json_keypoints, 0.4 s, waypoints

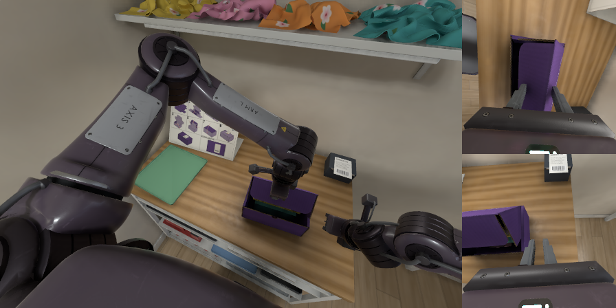R 457 -175 176, 55 9 -83, 11 -99 -3, 16. L 484 23 197, 26 3 -96, 96 13 26, 52. Base. Camera 126 32 731, 61 29 -74, 43 -90 0
{"right": {"points": [391.2, -185.2, 276.2, 454.7, -157.1, 176.7, 458.7, -192.6, 175.7]}, "left": {"points": [452.2, 20.0, 313.0, 518.2, 28.1, 206.7, 449.1, 18.9, 187.7]}, "base": [0.0, 0.0, 0.000]}

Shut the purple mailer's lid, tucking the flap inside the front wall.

{"right": {"points": [436.7, -211.6, 293.3, 476.4, -186.8, 181.4, 479.9, -222.3, 180.5]}, "left": {"points": [415.7, 15.8, 269.5, 499.1, 25.7, 176.8, 436.2, 18.4, 146.1]}, "base": [0.1, 0.0, 0.000]}
